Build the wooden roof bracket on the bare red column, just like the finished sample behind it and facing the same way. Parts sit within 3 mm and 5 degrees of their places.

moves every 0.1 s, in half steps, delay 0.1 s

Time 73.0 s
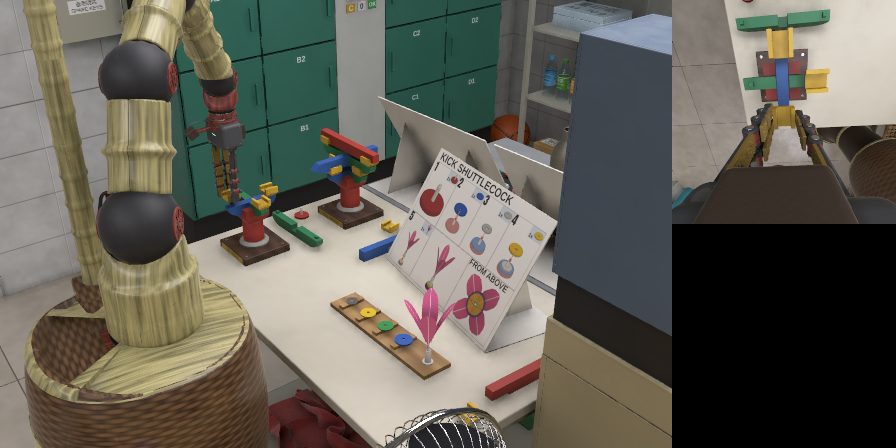C528 R429702664500600500557500418033e423566582

hold
hold
hold
R499500496500498500500
R499506496
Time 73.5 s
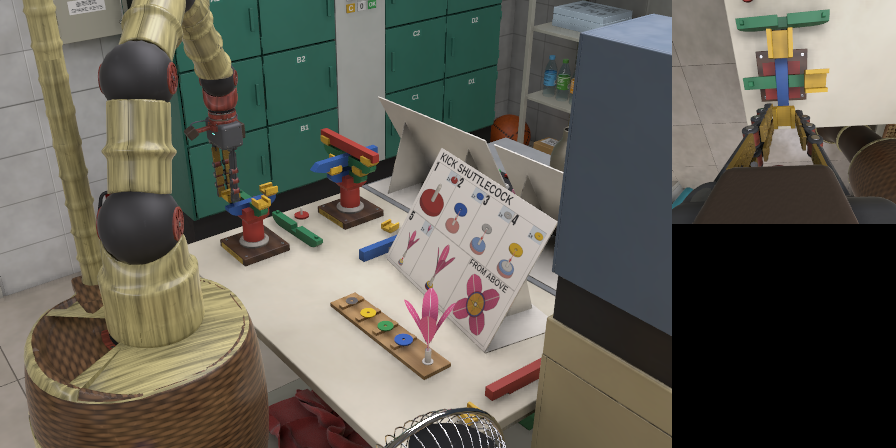C528 R429701664500600500557500418033e423566581

R499508496
R499504498
R499502498
R500504497
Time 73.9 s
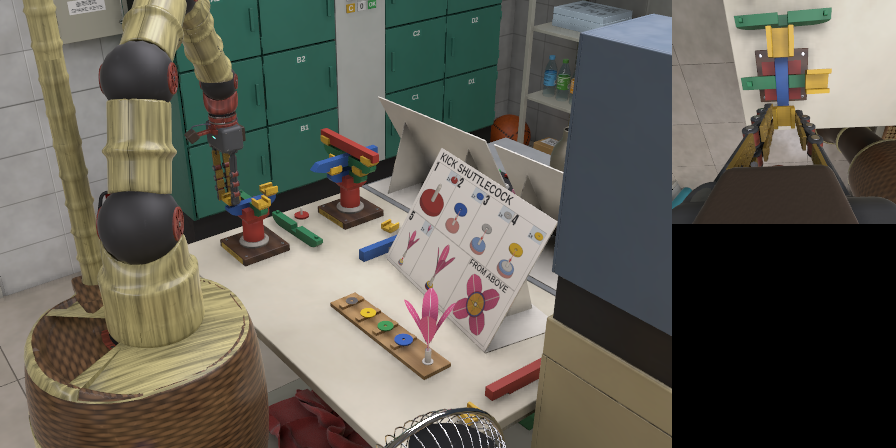C528 R429703664500600500557500418033e423567582

R500504497
R500504497
hold
R498498497
